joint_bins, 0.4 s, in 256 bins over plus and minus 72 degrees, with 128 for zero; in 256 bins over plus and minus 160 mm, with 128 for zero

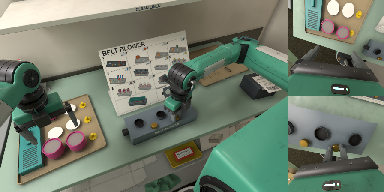R joints 80 24 -84 123 -97 96 85, 407 -25 61, -1 0 -100, 22 -97 -1, 23. L joints 111 72 -98 114 101 -98 43, 491 389 187, 0 0 -100, 0 -100 0, 110. Torso joints 554. Base. Camera 96 294 610, 62 -35 -70, -52 -85 -4

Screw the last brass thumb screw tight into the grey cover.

128 128 128 128 128 128 121 0 128 128 128 128 128 128 128 255 128 128 128 128
